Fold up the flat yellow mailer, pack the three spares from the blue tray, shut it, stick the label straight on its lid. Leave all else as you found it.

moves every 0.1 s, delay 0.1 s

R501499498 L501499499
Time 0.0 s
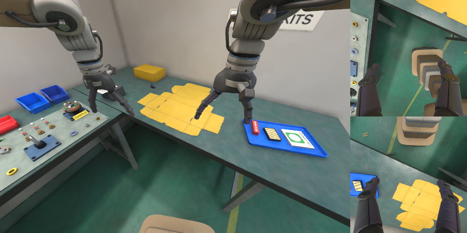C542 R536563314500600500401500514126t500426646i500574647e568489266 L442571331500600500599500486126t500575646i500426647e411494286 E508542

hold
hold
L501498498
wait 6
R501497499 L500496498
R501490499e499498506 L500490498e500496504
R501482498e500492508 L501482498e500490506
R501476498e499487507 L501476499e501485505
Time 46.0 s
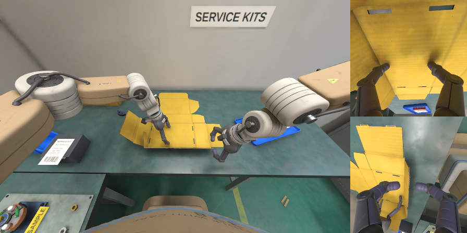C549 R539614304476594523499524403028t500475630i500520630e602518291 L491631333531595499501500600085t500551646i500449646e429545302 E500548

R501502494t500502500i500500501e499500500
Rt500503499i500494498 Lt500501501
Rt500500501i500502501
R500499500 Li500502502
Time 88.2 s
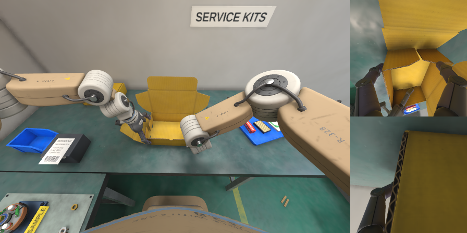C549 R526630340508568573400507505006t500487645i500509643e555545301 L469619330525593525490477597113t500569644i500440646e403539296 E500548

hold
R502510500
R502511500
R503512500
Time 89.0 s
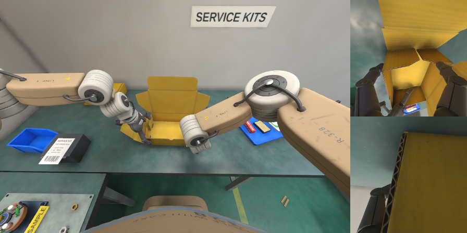C549 R526630340509568573400507505005t500486645i500508643e555545301 L469619330525593525490477597113t500569644i500440646e403539297 E500548

R503513500
hold
hold
hold
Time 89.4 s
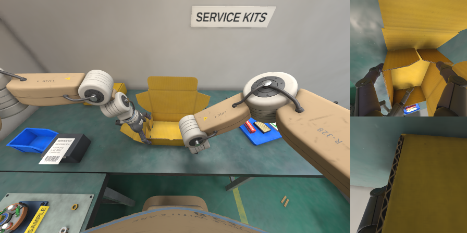C549 R526631340510568572401508506006t500486645i500508643e555546300 L469619330525593525490477597113t500569644i500440646e403539297 E500548

R504512500
R504513500
hold
R504513500
hold
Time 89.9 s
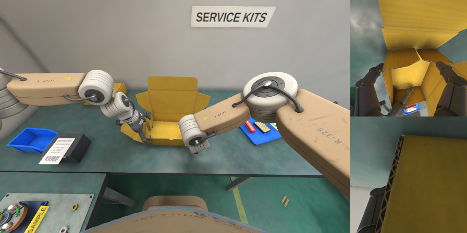C549 R526631340510569572401508506006t500485645i500508643e555546301 L469619330525593525490477597113t500569644i500440646e403539297 E500548

hold
R504514500
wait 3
R504514501
hold
hold
R504507500
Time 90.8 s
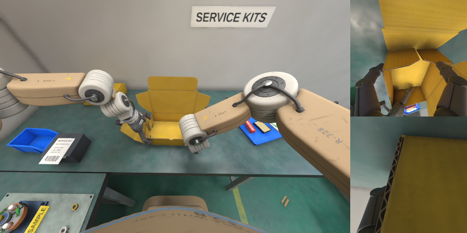C548 R526631341510569571401508506006t500485645i500508643e555546301 L469619330525593525490477597113t500569644i500440646e403539297 E500548

R505501500
R505497501509497503500
R504495501508497504500t500510497i500496498
R504498500
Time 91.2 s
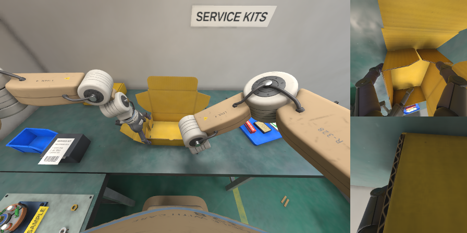C549 R526630340510567573400507507006t500486645i500509644e555545300 L469619329525593525490477597112t500569644i500440646e403539296 E500548

R503502500i500495498
R503506499504496502500e503502501
R503508499e503504500
R503510499i500496499
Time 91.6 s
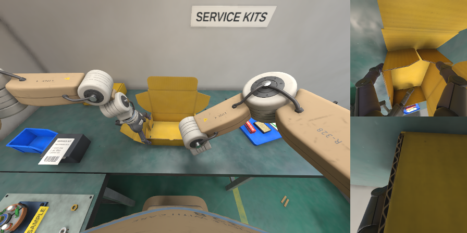C549 R526630340509567574400506507005t500487646i500508643e555546300 L469619329525593525490477597112t500569644i500440646e403539296 E500548

R503512499 L500503498497500501500
R503513499
R503514499
hold
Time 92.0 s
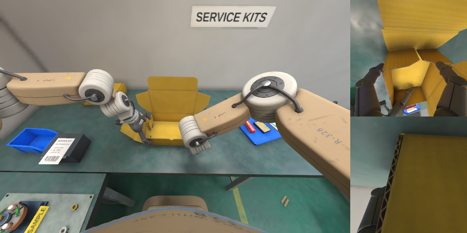C549 R526631341510568573400507507005t500486646i500508644e555545300 L469619330525594524490477597112t500569644i500440646e404539297 E500548

hold
hold
L500499497
L500492496t500494502i500499500
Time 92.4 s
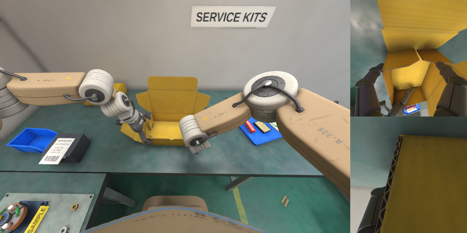C549 R526631341510568572400507507005t500486646i500507644e555545301 L469619330525594524490477597112t500569644i500440646e404539297 E500548

L501481497t500497502i500496501
L501471499t500501501i500494500
L501467500i500495500
L501468500
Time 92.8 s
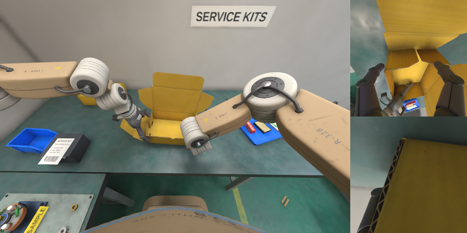C549 R526632340508567574400506505004t500486646i500507642e555546300 L469611329525594523490479597113t500566646i500436647e403534296 E500548

Ri500498500 L501479500
hold
hold
hold
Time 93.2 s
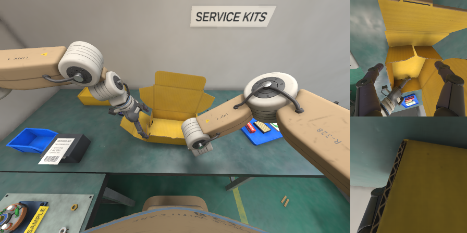C549 R526632340507566575400505504004t500486646i500507642e556546300 L469604329525594522490480597116t500567646i500434647e403529295 E500548

hold
L505498500500501499500t500493500i500505500
L510497502499502498500
L514496503499503498500i500505500
L516495503499504498500i500505500
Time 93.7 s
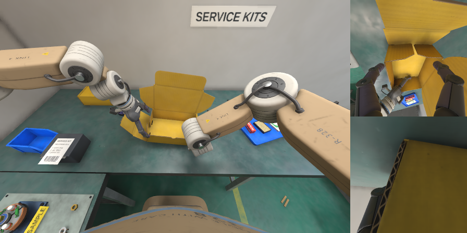C549 R526632341506566575400505504004t500486646i500507642e556546300 L470603330527594521491480598107t500562646i500438647e404529296 E500548

L517495502499504497500t500499500i500505500
L517495503499504497500t500499500i500505500
L517495503499504497500t500497500i500505500
L517494504499504497500t500497500i500505500
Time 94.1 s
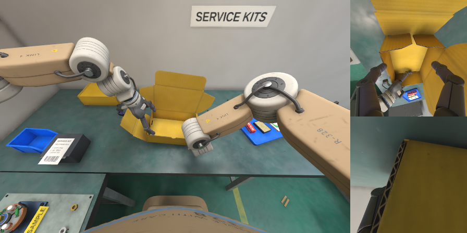C549 R526632340506566575400505504005t500486646i500507642e556546300 L478601331532593518497483598099t500559646i500444647e409529297 E500548

L517495503499504497500t500496500i500505500
L517495503499504497500t500497500i500505500
L517495503499504497500t500497500i500505500
L517495503500503497500t500497500i500505500
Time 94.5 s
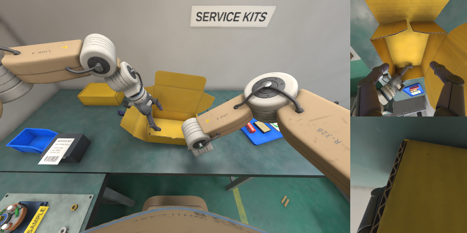C549 R526632340506566575400505504005t500486646i500507642e556546300 L485599333537592514502484599089t500555646i500449647e413529299 E500548

L517495503500503497500t500496500i500505500
L517495503499504497500t500502500i500505500
L517495503499504497500i500505500
L517495503499504497500i500505500
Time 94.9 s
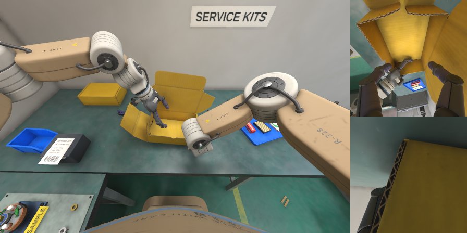C549 R526632340506566575400505504005t500486646i500507642e556546300 L491598334541591511506485599081t500552646i500454646e416529300 E500548

L517497503499503498500i500505500
L517499503500502498500i500505500
L517501502500501499500i500505500
L517502502i500505500
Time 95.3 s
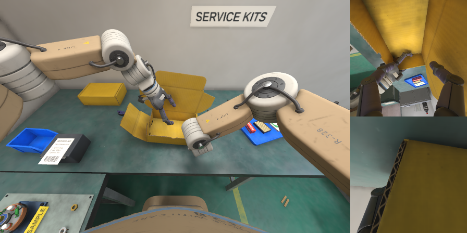C549 R526632340506566575400505504005t500486646i500507642e556546300 L498597336544589508510486599079t500556646i500460646e422530301 E500548

L517503502i500505500
L517504502i500505500
L517504502i500505500
L517503502i500505500
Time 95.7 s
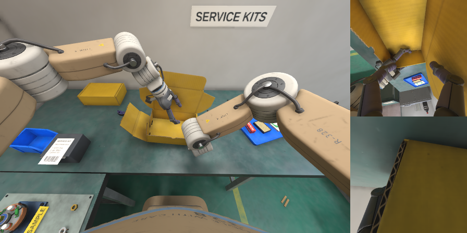C549 R526632340506566575400505504005t500486646i500507642e555546300 L505599337545589508510487599074t500556646i500465647e429531301 E500548

L517503502i500505500
L517503502i500505500
L517504501i500505500
L517504501i500505500
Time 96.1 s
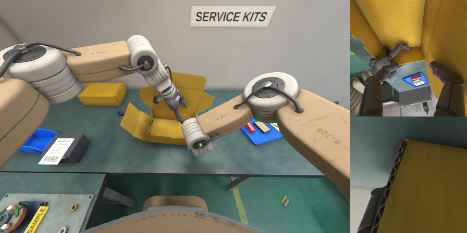C549 R526632340506566575400505504005t500486646i500507642e555546300 L512600338545589508510487599068t500556646i500471647e437531301 E500548

L517503502i500505500
L517503502i500505500
L517503502i500505500
L516504502i500505500
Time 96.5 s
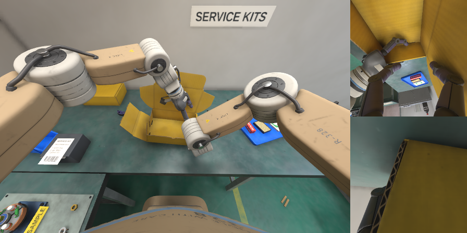C549 R526632340506566575400505504005t500486646i500507642e555546300 L520603340544589507510487599062t500556646i500477647e448533299 E500548

L514504501i500505500
L510504501i500505500
L505505500i500505500
L502506499i500505500
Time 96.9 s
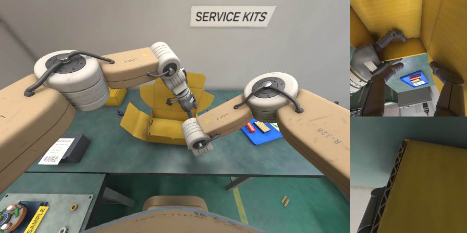C549 R526632340506566575400505504005t500486646i500508642e555546300 L525604340544589508510486599057t500556646i500482647e454534298 E500548

L500507499i500505500
L500507499i500505500
L500506499i500505500
L500504500i500505500
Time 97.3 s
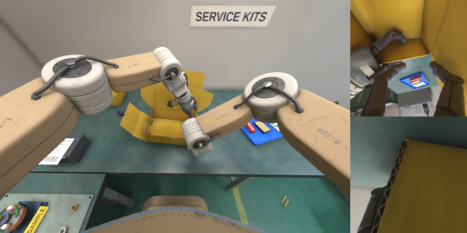C549 R526632340506566575400505504005t500486646i500508642e555546300 L525608340545589508510486599051t500556646i500488647e454536298 E500548

Li500505500
Li500505500
Lt500491500i500504498
Lt500481500i500514493
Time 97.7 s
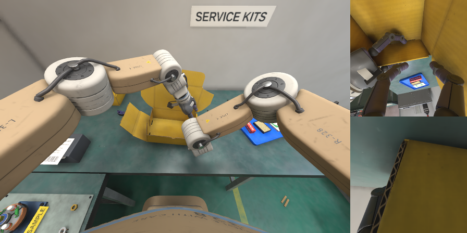C549 R526632340506566575400505504005t500486646i500508642e555546300 L525609341545589508510486599046t500556646i500493647e455537298 E500548

Lt500490500i500502500
Lt500495500
Lt500495500
L499499499t500495500
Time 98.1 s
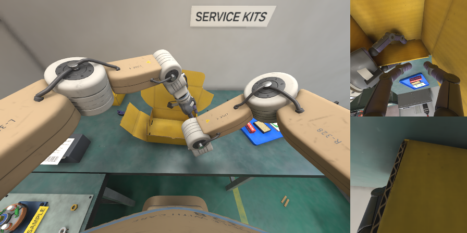C549 R526632340506566575400505504005t500486646i500508642e555546300 L525609341545589508510486599027t500543646i500498645e455537298 E500548

Lt500495500
Lt500495500
Lt500495500
Lt500495500
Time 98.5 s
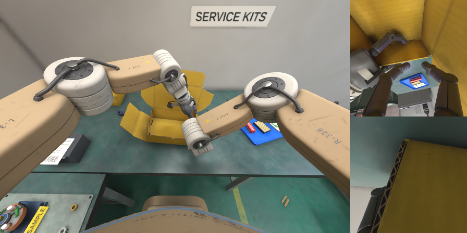C549 R526632340506566575400505504005t500486646i500508642e555546300 L525609341545589508510486599023t500537646i500496646e454537298 E500548

Lt500495500
Lt500495500
Lt500495500
Lt500495500
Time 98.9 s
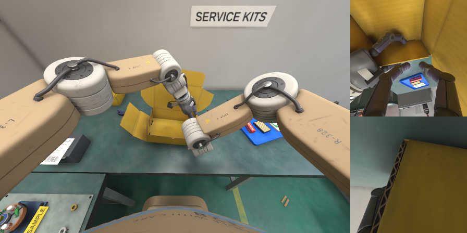C549 R526632340506566575400505504005t500486646i500508642e555546300 L525609341545589508510486599017t500530646i500496646e454537298 E500548

Lt500494500
Lt500495500
Lt500494500
Lt500494500
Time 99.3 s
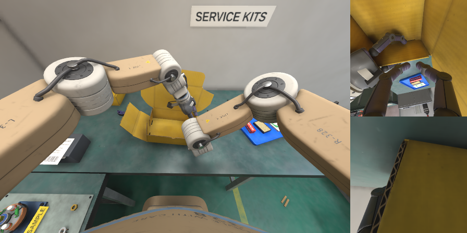C549 R526632340506566575400505504005t500486646i500508642e555546300 L525609341545589508510486599010t500523646i500496646e454537298 E500548

Lt500494500
Lt500494500
Lt500495500i500494501
R501506499503499499500 Lt500508500i500480500
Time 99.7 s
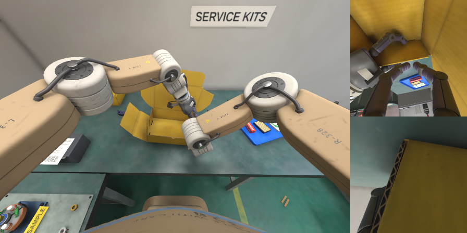C549 R526632340506566575400505504005t500486646i500508642e555546300 L525609341545589508510486599003t500517646i500496646e454537298 E500548

R501504499503497497500 L499499499500498500500
R500502500503497496500
R500500500503498496500 L498499499500498500500i500493500
R500498500502499497500 L499498498500498500500
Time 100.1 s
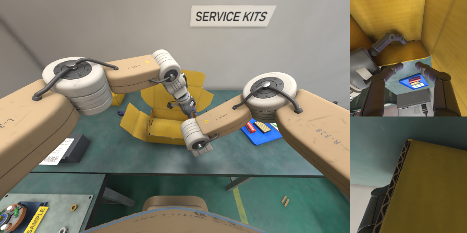C549 R526631340507566575400509502005t500487646i500508642e554546300 L525609341544589509508486599028t500524646i500479646e454537298 E500548

R500496499502499497500 L499498498500498500500
R501494499501499499500i500495499 L499498498500498500500
R500492499499500501500i500493498 L498498498500497500500
R500493499497500503500
